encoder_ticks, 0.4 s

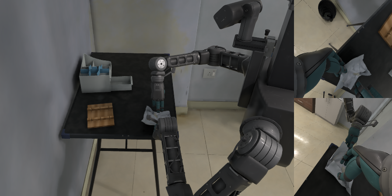R joints 68 46 -70 97 104 -81 -57, 478 -141 847, -3 -10 -99, -28 96 -8, 32, tips 15 25 124, 23 71 125, 6 73 125, -10 40 65. L joints 28 31 -49 122 45 -72 161, 451 -35 826, 27 -93 -26, -13 -30 94, 0, tips 18 -46 125, 22 -57 128, 5 -39 121, -13 -47 122. Torso joints 235. Base. Camera 175 897 1737, 27 -74 -61, -94 -35 2
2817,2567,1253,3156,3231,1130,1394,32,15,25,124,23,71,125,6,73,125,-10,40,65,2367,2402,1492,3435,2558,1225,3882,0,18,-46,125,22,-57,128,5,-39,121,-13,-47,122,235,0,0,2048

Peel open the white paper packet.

2812,2578,1225,3191,3207,1163,1425,41,15,19,124,23,74,125,6,74,126,-10,40,66,2367,2402,1492,3435,2557,1225,3882,0,22,-91,95,18,-21,109,6,-34,118,-13,-47,122,235,0,0,2048
